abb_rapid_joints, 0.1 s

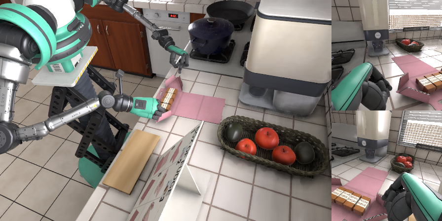R joints -15 52 -14 131 18 -39 66, 411 -162 79, 26 49 -83, 97 -15 21, 0, tips 21 44 81, 17 48 124, 6 44 74, -10 40 66, -22 39 60. L joints 22 60 -50 106 72 -14 23, 463 132 42, 9 -64 -77, -95 17 -25, 0, tips 21 -44 80, 18 -45 124, 6 -44 75, -10 -40 66, -23 -39 60. Torso joints 389. Base. Camera 585 -765 723, -16 67 -72, 99 15 -8
T_ROB_R: MoveAbsJ [-15.0,51.7,-13.9,130.8,17.8,-39.2,66.3], vmax, fine, tool0;
T_ROB_R: g_MoveTo 0.0;
T_ROB_R: Set_thumb [20.6,44.2,80.6];
T_ROB_R: Set_index [17.2,47.7,124.5];
T_ROB_R: Set_middle [6.1,43.9,74.0];
T_ROB_R: Set_ring [-10.1,39.9,65.6];
T_ROB_R: Set_little [-22.5,38.8,59.9];
T_ROB_L: MoveAbsJ [21.9,60.0,-50.3,105.8,72.3,-13.7,22.8], vmax, fine, tool0;
T_ROB_L: g_MoveTo 0.0;
T_ROB_L: Set_thumb [20.7,-43.9,80.2];
T_ROB_L: Set_index [17.7,-45.3,123.6];
T_ROB_L: Set_middle [6.1,-43.7,74.7];
T_ROB_L: Set_ring [-10.1,-40.3,65.7];
T_ROB_L: Set_little [-22.7,-38.7,59.6];
Set_torso [388.9];
Set_base [0.0,0.0,0.0];

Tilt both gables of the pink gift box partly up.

T_ROB_R: MoveAbsJ [-26.3,58.4,-5.0,126.5,23.0,-23.4,66.3], vmax, fine, tool0;
T_ROB_R: Set_thumb [20.6,44.3,80.6];
T_ROB_R: Set_index [16.7,47.6,124.9];
T_ROB_R: Set_ring [-10.2,39.8,65.6];
T_ROB_R: Set_little [-22.4,38.9,60.2];
T_ROB_L: MoveAbsJ [22.1,58.9,-51.8,103.9,74.2,-12.3,19.9], vmax, fine, tool0;
T_ROB_L: Set_thumb [20.7,-44.4,80.0];
T_ROB_L: Set_index [17.4,-47.2,124.0];
T_ROB_L: Set_middle [6.1,-43.2,75.1];
T_ROB_L: Set_ring [-10.1,-40.3,65.6];
